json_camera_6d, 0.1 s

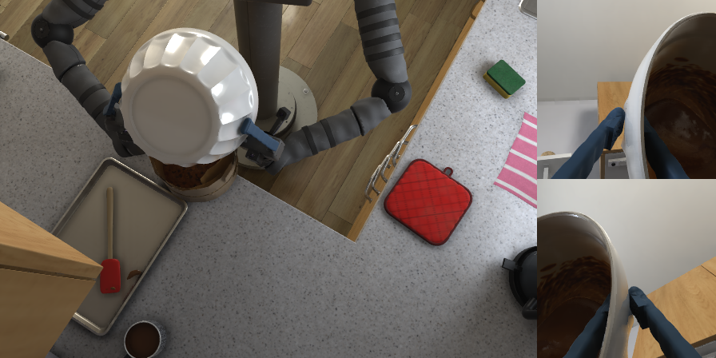R -300 -180 968, 22 -32 -92, -97 -13 -18, 5. L -54 -110 951, -27 -21 -94, -88 -35 32, 6. Camera 2120, 0 -26 -97
{"right": {"position": [-0.300, -0.180, 0.968], "rotation": [0.063, -0.937, 0.342, -0.974, -0.132, -0.183], "gripper": 0.005}, "left": {"position": [-0.054, -0.110, 0.951], "rotation": [0.395, -0.914, 0.090, -0.880, -0.348, 0.324], "gripper": 0.006}}

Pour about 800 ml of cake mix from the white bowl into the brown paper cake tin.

{"right": {"position": [-0.296, -0.187, 0.964], "rotation": [0.051, -0.918, 0.393, -0.969, -0.141, -0.203], "gripper": 0.000}, "left": {"position": [-0.055, -0.119, 0.947], "rotation": [0.421, -0.898, 0.126, -0.872, -0.362, 0.328], "gripper": 0.000}}
